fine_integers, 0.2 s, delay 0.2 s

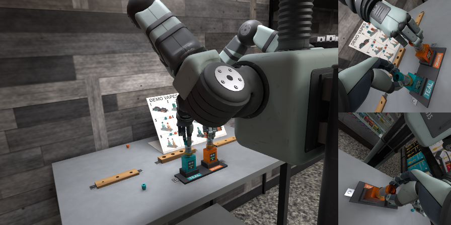R 405 -49 141, 0 1 -100, -91 41 1, 22, tips 12 22 104, 20 56 106, 5 57 105, -8 34 51. L 401 62 141, -1 0 -100, -92 40 1, 22, tips 13 -23 104, 20 -57 105, 5 -57 105, -8 -34 51. Base. Camera -240 497 451, 85 -48 -24, -50 -86 -7
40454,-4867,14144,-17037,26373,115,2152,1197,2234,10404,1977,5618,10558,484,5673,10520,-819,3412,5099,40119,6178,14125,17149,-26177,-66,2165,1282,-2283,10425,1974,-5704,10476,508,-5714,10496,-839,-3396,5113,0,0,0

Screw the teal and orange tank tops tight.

40355,-4862,14116,-7095,30593,76,656,1395,3237,10203,1918,5179,10407,480,5146,10360,-818,3463,4845,40252,6322,14096,7106,-30461,-91,678,1339,-3420,10113,1896,-5161,10341,530,-5193,10330,-839,-3446,4896,9,4,-2
